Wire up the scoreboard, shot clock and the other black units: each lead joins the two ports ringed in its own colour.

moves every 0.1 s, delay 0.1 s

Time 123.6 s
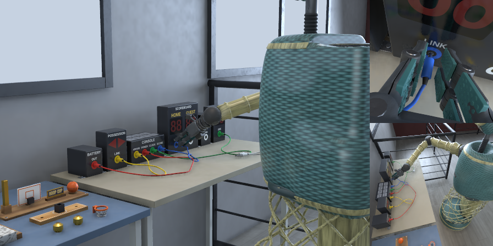C508 R498610831438560551563499578023e647538808

R510504491
R502501498
hold
R499500500500500500477
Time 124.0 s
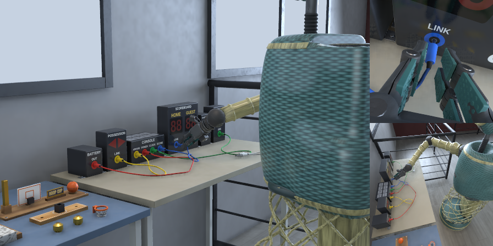C508 R502611828438560551563499578023e651539808

hold
hold
hold
R499499501
R495499504
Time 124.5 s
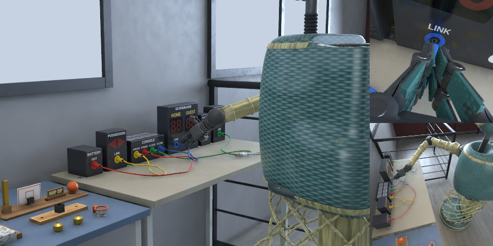C508 R502611828438560551563499578005e651539808

R490500508
R487500510
R487500511
R487500510
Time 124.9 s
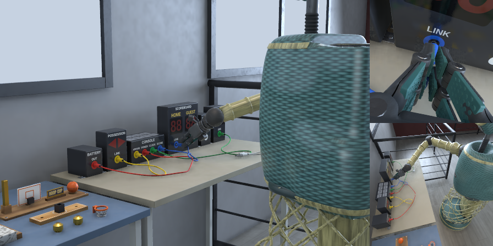C508 R500611829439561550563499578005e649538808

R488500509
hold
R490499509
R493499506
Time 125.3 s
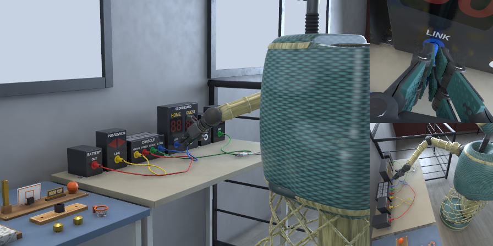C508 R499611830439562550563499577005e647537808

R497499503
R499499501
R500499499
hold
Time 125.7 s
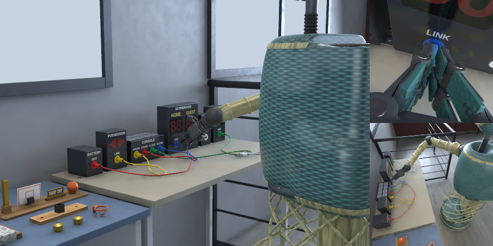C508 R499611830439561551563499578005e648538808

R500499499500500501522
R500499500
R499500501
hold
